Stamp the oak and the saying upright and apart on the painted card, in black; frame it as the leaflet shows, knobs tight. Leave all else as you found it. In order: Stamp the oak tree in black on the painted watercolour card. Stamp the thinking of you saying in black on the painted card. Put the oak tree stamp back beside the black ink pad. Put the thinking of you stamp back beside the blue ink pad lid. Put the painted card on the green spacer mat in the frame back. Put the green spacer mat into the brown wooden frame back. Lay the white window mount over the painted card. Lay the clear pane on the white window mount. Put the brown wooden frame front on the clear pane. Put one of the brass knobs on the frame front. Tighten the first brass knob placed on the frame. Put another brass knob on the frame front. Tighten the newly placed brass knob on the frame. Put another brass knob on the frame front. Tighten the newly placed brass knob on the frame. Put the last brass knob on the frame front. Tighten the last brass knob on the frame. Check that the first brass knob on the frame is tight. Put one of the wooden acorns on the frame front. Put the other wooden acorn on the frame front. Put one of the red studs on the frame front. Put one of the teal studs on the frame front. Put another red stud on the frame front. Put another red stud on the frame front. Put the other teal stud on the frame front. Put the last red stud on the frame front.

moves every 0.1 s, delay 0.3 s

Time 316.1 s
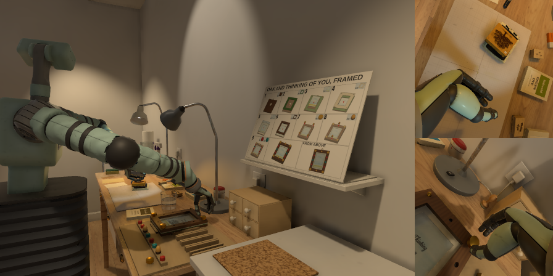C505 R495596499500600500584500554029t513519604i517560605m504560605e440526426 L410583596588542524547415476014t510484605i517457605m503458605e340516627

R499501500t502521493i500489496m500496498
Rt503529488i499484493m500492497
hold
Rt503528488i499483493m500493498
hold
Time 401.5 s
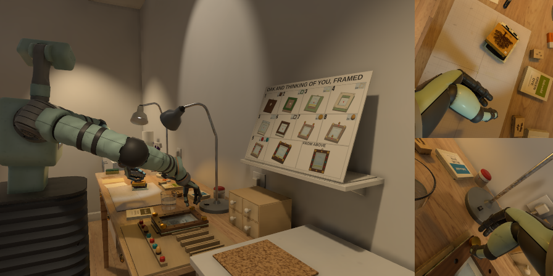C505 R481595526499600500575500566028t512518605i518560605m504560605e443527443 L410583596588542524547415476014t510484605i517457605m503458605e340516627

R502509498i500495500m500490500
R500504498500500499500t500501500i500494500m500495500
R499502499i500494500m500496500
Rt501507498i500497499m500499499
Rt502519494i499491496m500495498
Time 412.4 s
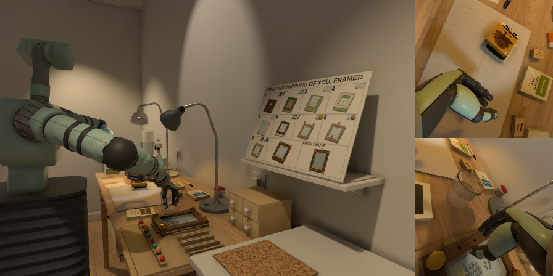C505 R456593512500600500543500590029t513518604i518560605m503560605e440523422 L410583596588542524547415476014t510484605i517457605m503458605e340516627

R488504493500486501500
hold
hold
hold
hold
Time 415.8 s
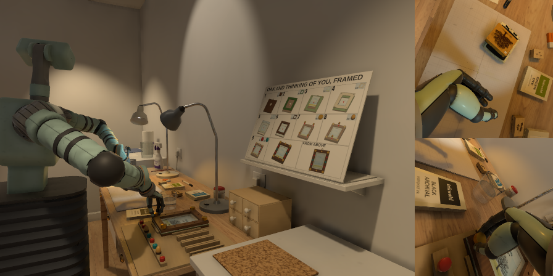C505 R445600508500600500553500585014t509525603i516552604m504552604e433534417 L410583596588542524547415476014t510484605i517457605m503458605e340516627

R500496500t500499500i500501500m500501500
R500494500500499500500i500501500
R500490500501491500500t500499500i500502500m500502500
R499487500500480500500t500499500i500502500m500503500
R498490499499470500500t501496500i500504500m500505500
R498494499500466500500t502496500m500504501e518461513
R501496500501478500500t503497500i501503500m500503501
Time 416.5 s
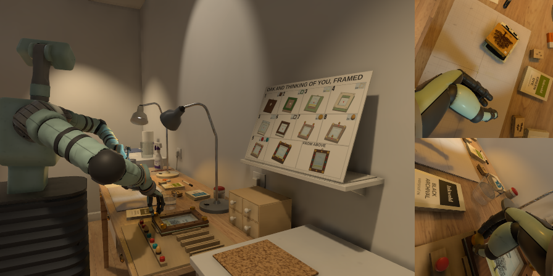C505 R445597508500600500544500590019t509522604i517555605m503554604e436529416 L410583596588542524547415476014t510484605i517457605m503458605e340516627

Rm500502501
hold
R498498499500499500500i500501500m500501500
Rm500501500
hold
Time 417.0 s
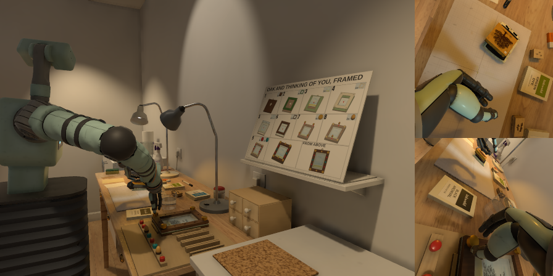C505 R446596508500600500508500600027t512519604i518559605m503559605e440518420 L410583596588542524547415476014t510484605i517457605m503458605e340516627

R499500500t501502500i500499500m500498500
R499505500t501508500i500493500m500492500
R499511500t501506501i500494501m500494501
R499509499t501507499i500496500m500498500
R499505499t501507498i500498499m500500499
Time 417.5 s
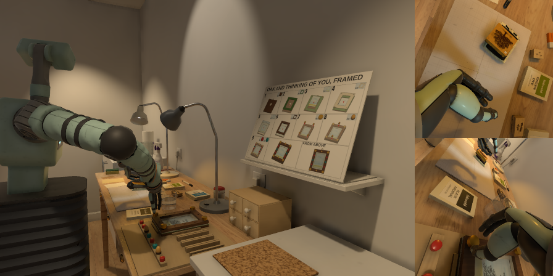C505 R445596508500600500507500600027t512520604i517559605m503559605e440518420 L410583596588542524547415476014t510484605i517457605m503458605e340516627

Rt501511497i500495498m500497498
R499500501t501511497i500493498m500496499
R499500501t501512497
Rt501513497
Rt502515496i499493498m500497499
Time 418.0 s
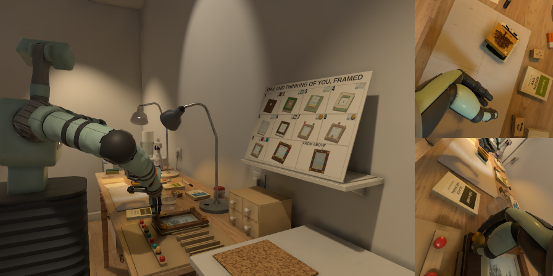C505 R445600508500600500507500600017t512524604i518553605m503553604e440520421 L410583596588542524547415476014t510484605i517457605m503458605e340516627

Rt502516496
Rt502517495i499492498
R499499501499503500500t502518495i500491498m501497499
R499499501499514501500
R499499501500525500500t503519493i500490496m501496498
R500499500500530499500t504521493i499490496m500495498
R500499500500530499500
R500498501501519499500t506522492i499489496m500494498
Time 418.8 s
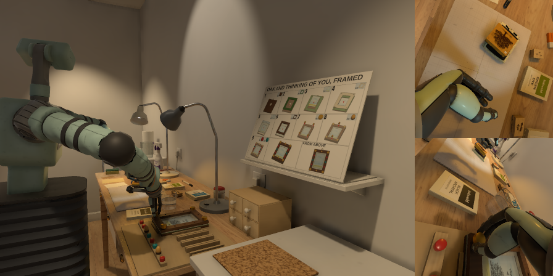C505 R445600508499600499521501598015t511524604i518552605m504552605e437526418 L410583596588542524547415476014t510484605i517457605m503458605e340516627

R500498501501507499500t508522492i499488496
Rt510523491m500493497
R500498501500501500500t510524491i498488496
Rt510526490i498487495
Rt508520493i499489496m500495498
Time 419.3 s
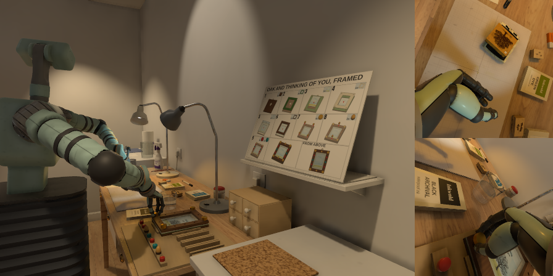C505 R445600508500600500552500585013t508525604i519552604m504552604e434534417 L410583596588542524547415476014t510484605i517457605m503458605e340516627

Rt503507498i500496499m500498499
R500497500t500499500i501500500m500501500
R500496500t500499500i500502500m500502500
R500495500500499500500t501499500i500502500m500502500
R499491500500491500500t501499500i500503500m500503500
R499487500500480500500t501496499i500505500m500505500
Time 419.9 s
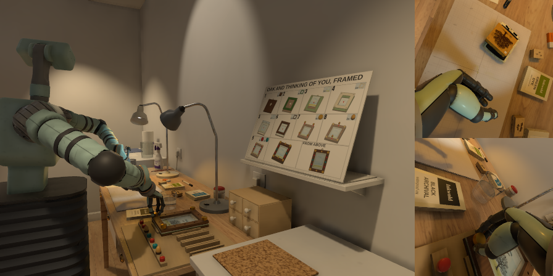C505 R446600508499600500553500585017t508523604i519553605m503553604e434534417 L410583596588542524547415476014t510484605i517457605m503458605e340516627

R498490499500470500500t503496500m500505501
R499494499500467500500t503497500i499503500
R501496500500479500500i499502501m500503501
R501497500
Rt501500500
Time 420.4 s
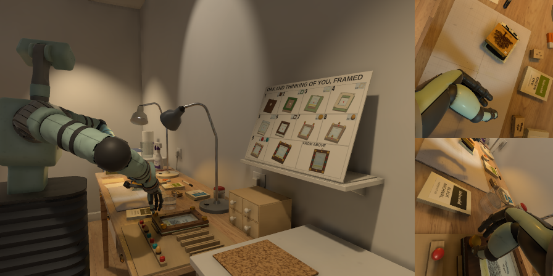C505 R445596508500600499514501599027t511519604i519559605m503558605e439521418 L410583596588542524547415476014t510484605i517457605m503458605e340516627

hold
R499499499t501503501i500496500m500497500
R499505500501499500500t500508501i500494500m500494500
R498511500t500510501i500494500
R498509500t500506500i500493500m500494500
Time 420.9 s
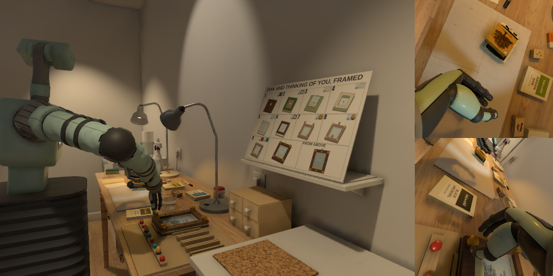C505 R446595508500600499509501600028t512519604i518559606m503560606e440519419 L410583596588542524547415476014t510484605i517457605m503458605e340516627

R498505500t500502499m500494500
Rt502514495i500492497m501497498
R499501500t503525491i499487495m501495497
Rt504529489i499486494m501495497
Rt504531487i499484493m500493497
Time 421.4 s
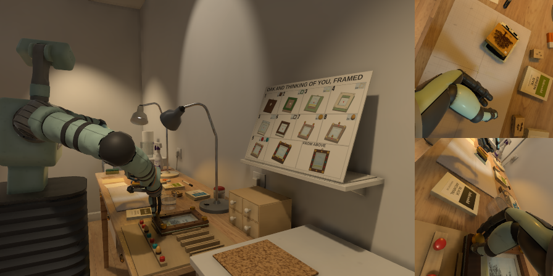C505 R445599508500600500508500600017t512522605i518552606m503552606e440522420 L410583596588542524547415476014t510484605i517457605m503458605e340516627

Rt504532486i499483492m500492497
hold
hold
R499498501500503500500t504530487i497484493m501493497
R499498501500514500500t504529488i497485494
R499498501500525500500t504528488
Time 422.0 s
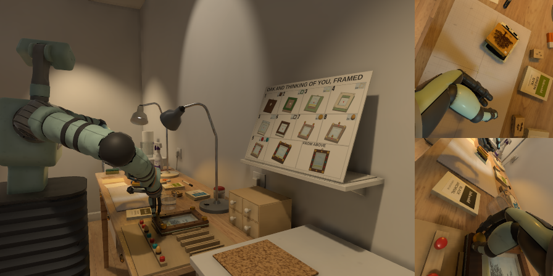C505 R445600508500600500508500600013t512525605i520551605m503552604e439522420 L410583596588542524547415476014t510484605i517457605m503458605e340516627

R499498501500530500500t505527489i498486494m500494497
R500498501501530499500t506526489m500493497
R502498501501520499500t508525490
Ri499487495m501491497
Rt512526490
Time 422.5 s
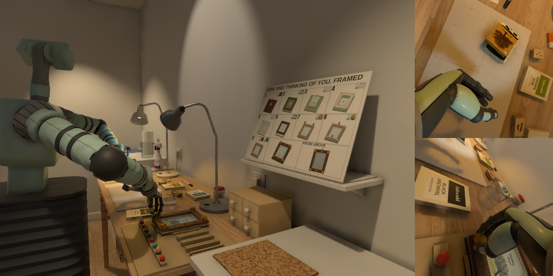C505 R445600508499600500549500587013t507526604i518551605m503554605e433534417 L410583596588542524547415476014t510484605i517457605m503458605e340516627

hold
R500497499t510520493i499490496m500493497
Rt503507499i499497499m500497499
Rt500499500i499500500m499500500
R500496499t500499500i499501500m500501500
R500495499500499500500t500499500i500502500m500502500
R500491499500490500500t501499500i500502500m500503500
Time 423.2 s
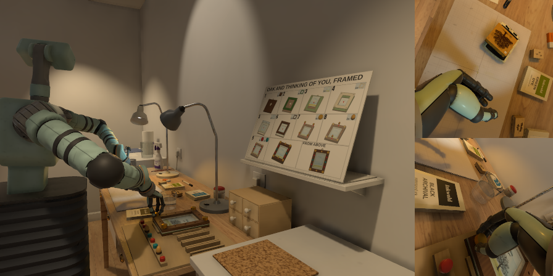C505 R445600508500600501554500584014t506525604i519551605m503554605e433535417 L410583596588542524547415476014t510484605i517457605m503458605e340516627

R499487499500480500500t502494500i500505500m500506500
R497490499499470500500t505494500i500507500
R498494500500465500500t505496500i499506500m500502500
R500495500501477500500t504499500
R501497500501492501500t503500500
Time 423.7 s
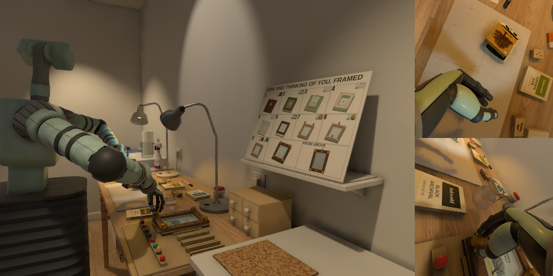C505 R445596508500600500534500594024t507520604i518555605m503559605e437526417 L410583596588542524547415476014t510484605i517457605m503458605e340516627

R499498499500498501500
hold
R499500499t501503500i500498500m500497500
R500506500t500509500i500493500m500492500
R501511501499500499500t500505500i500495500m500497500
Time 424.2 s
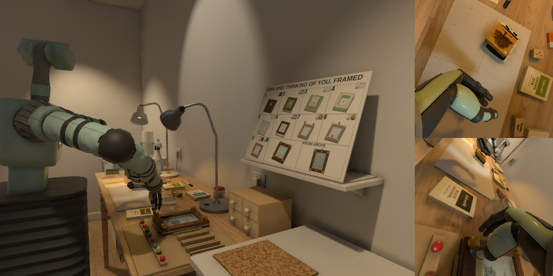C505 R445595508500600501507499600029t512518604i517560605m503560605e440519419 L410583596588542524547415476014t510484605i517457605m503458605e340516627

R500509501t501508498i500495499m500497499
R499504500t501511497i500495499m500497499
R499501500t501513497i500495499
Rt501513497i500494499m500497499
Rt501514496i500493498m501496499
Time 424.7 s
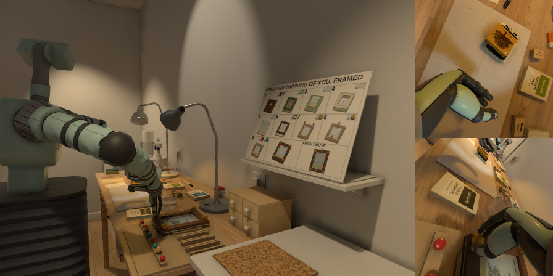C505 R446599508500600499507501600019t513523604i517554605m503555605e439522420 L410583596588542524547415476014t510484605i517457605m503458605e340516627

Rt502516495i500492497m501495498
Rt502517495i499491497
Rt502518494m500495498
Rt502519494i499491497
R500499501500503500500t502520493m500495498
R499499501500514500500t502521493i500490497m500494498
R499499500500525500500
R500498500500531500500t503522492i499489496m500493498
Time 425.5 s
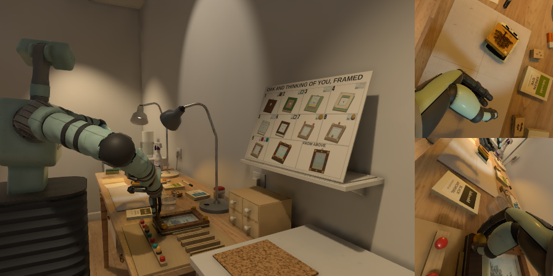C505 R446600508500600499508501600015t513525604i517552604m503553604e439523420 L410583596588542524547415476014t510484605i517457605m503458605e340516627

R500498500501530499500t505523491i499488496m501491497
R501498500501519499500t506524490i499488495
R501498500t508525490i499487495m501490496
Rt510526490m500489496
Rt510527489
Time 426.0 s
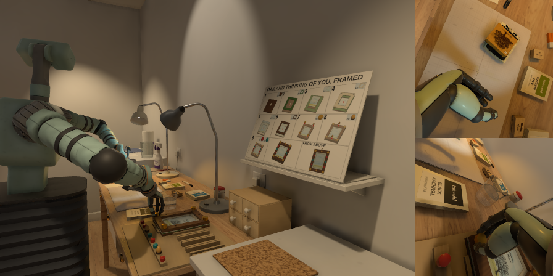C505 R446600508500600500551500586014t508526604i518550604m503554605e433535417 L410583596588542524547415476014t510484605i517457605m503458605e340516627

Rt508521492i498490496m500492497
Rt503507498i499497499m501497499
R500497500t500499500i500501500m501501500
Rt500499500i500501500m501502500
R500496499t500499500i500502500m500502500
Rt501499500i500503500m500502500
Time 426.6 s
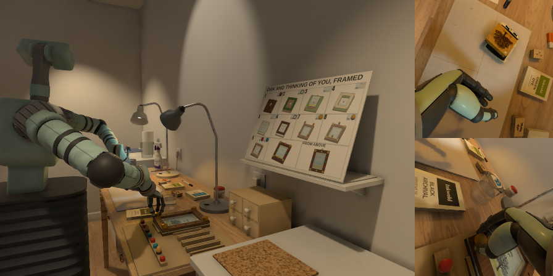C505 R446600508500600500553500585015t507524604i519551604m504554605e433535417 L410583596588542524547415476014t510484605i517457605m503458605e340516627

R500497499t502495500i500506500m500505500
R499496499t504488500i500514501m500510500
R499495499t504488500i499514501m500511500
R499492500t503492500i499510500
R499489499
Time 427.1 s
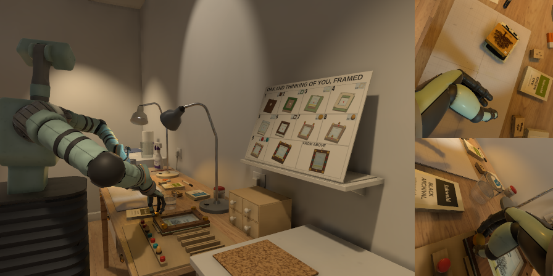C505 R446599508500600500553500585028t509518604i519558605m504560605e433535417 L410583596588542524547415476014t510484605i517457605m503458605e340516627

R498487491500497500500t501499500i499501500
R496487481500492500500
R495491469500485500500
R494496461500480500500
R494499459500479501500
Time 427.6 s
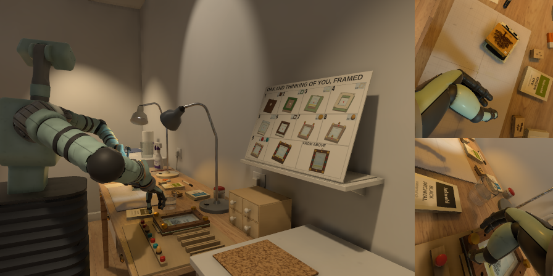C505 R445593504500600500548500588045t512510604i518568605m504568605e433529412 L410583596588542524547415476014t510484605i517457605m503458605e340516627

R494500460500480501500
R496501467500483501500
R497502476500488500500e500476496
R498501488500494500500e502487501
Re501497501
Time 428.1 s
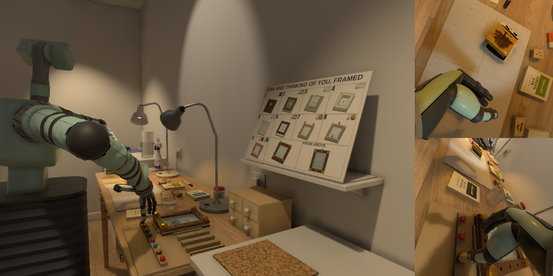C505 R443593483500600500513500599045t512510604i518568605m504568605e430511399 L410583596588542524547415476014t510484605i517457605m503458605e340516627

R499499499
hold
hold
hold
hold
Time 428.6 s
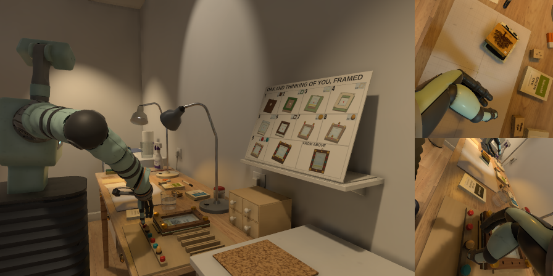C505 R442594480500600500508500600045t512510604i518568605m504568605e430507399 L410583596588542524547415476014t510484605i517457605m503458605e340516627

hold
hold
R499499501
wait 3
R501505500t500506500i500495500m500495500
R503513501
R502515501i500495500m500495500
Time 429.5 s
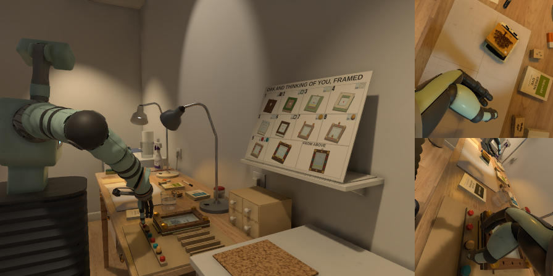C505 R442594481500600500508500600045t512510604i518568605m504568605e430508399 L410583596588542524547415476014t510484605i517457605m503458605e340516627

R500514500t500504500i500495500m500495500
R499511499t500503500i500495500m500495500
R499506500t500503500i500495500m500495500
R499503500t500503500i500495500m500495500
Rt500504500i500495500m500495500
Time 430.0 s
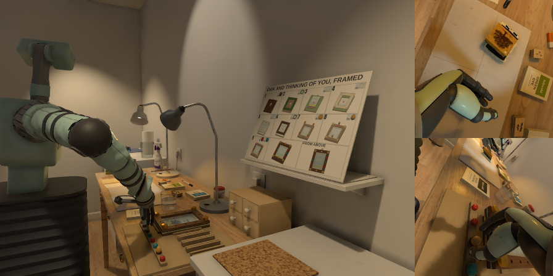C505 R444602481500600500508500600031t512517604i518561605m504561606e431513401 L410583596588542524547415476014t510484605i517457605m503458605e340516627

Ri500495500m500494500
Rt500504500i500495500m500494500
Rt500504500i500495500m500494500
Rt500504500i500495500m500494500
Rt500504500i500494500m500494500
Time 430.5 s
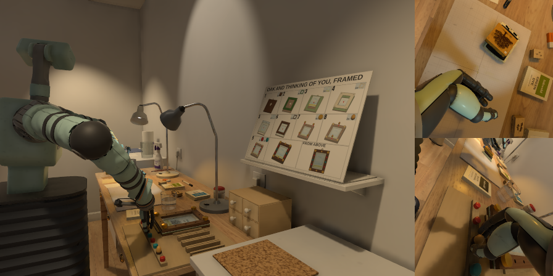C505 R444603481500600500508500600019t513521604i518553605m504553606e431514402 L410583596588542524547415476014t510484605i517457605m503458605e340516627

Rt500504500m500494500
R499496500t500501500i500498499m500499499
R499491500t501506498i500496498m500499498
R501482501500499500500t501510497i500494497m500499498
R504471503t501512497i500493498m500498499
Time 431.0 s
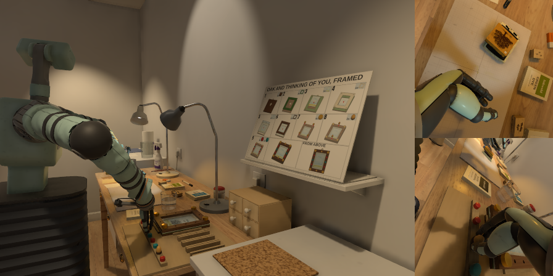C505 R444602481500600500508500600011t513524605i518548606m504546606e431514402 L410583596588542524547415476014t510484605i517457605m503458605e340516627

R513472510500498500500t501510497
R528484521500496500500i499492497m500497499
R539493528500495500500
R543497530500496500500
R543498529500496500500
